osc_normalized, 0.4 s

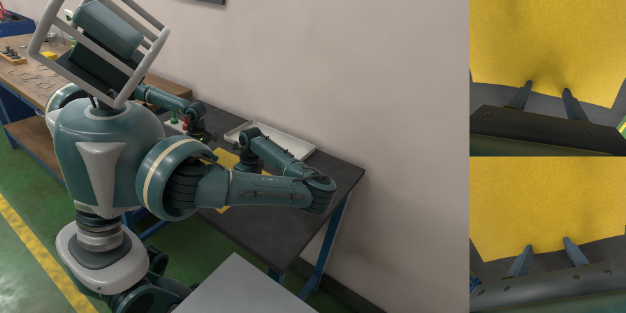R 393 -146 14, 0 -1 -100, 100 -1 0, 60. L 395 107 14, 0 0 -100, -100 2 0, 60. Base. Camera -273 -616 710, 64 51 -57, 65 -76 4

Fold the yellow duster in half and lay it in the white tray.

[0.000, 0.002, -0.007, 0.002, -0.006, -0.007, 0.06, 0.002, 0.001, -0.004, 0.002, 0.003, 0.000, 0.06, 0.000, 0.000, 0.000]
